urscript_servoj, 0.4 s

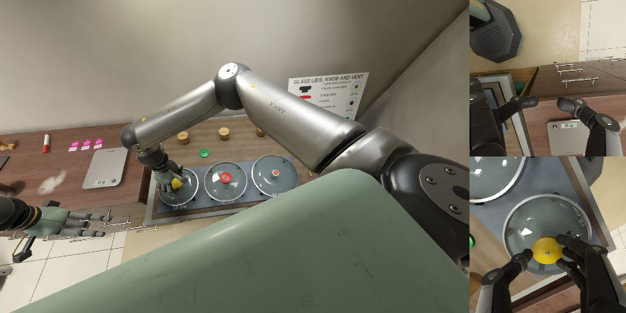R joints 86 -9 -111 79 -69 0 45, 443 116 97, 0 1 -100, -70 71 1, 47, tips 0 -34 145, 23 22 146, 0 31 146, -23 21 147. L joints 106 82 -122 117 -74 -6 9, 383 442 156, 0 0 -100, 42 91 0, 27, tips 0 23 129, 23 -102 130, 0 -21 130, -23 -103 129. Torso joints 823. Base. Camera 115 -24 736, 47 -20 -86, -38 -92 0
servoj([1.5073, -0.1642, -1.9357, 1.3840, -1.2022, 0.0016, 0.7853]) # right
rq_move(159) # right
set_thumb([0.000, -0.034, 0.145]) # right
set_index([0.023, 0.022, 0.146]) # right
set_middle([0.000, 0.031, 0.146]) # right
set_ring([-0.023, 0.021, 0.147]) # right
servoj([1.8581, 1.4343, -2.1349, 2.0456, -1.2998, -0.0979, 0.1558]) # left
rq_move(201) # left
set_thumb([0.000, 0.023, 0.129]) # left
set_index([0.023, -0.102, 0.130]) # left
set_middle([0.000, -0.021, 0.130]) # left
set_ring([-0.023, -0.103, 0.129]) # left
set_torso([0.823])
set_base([0.000, 0.000, 0.0000])

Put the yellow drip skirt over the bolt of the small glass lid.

rq_move(126) # right
set_thumb([0.000, -0.043, 0.145]) # right
set_index([0.023, 0.035, 0.146]) # right
set_middle([0.000, 0.040, 0.147]) # right
set_ring([-0.023, 0.033, 0.147]) # right
set_index([0.023, -0.103, 0.129]) # left
set_middle([0.000, -0.022, 0.130]) # left
set_ring([-0.023, -0.102, 0.129]) # left
set_base([0.000, 0.000, 0.0001])
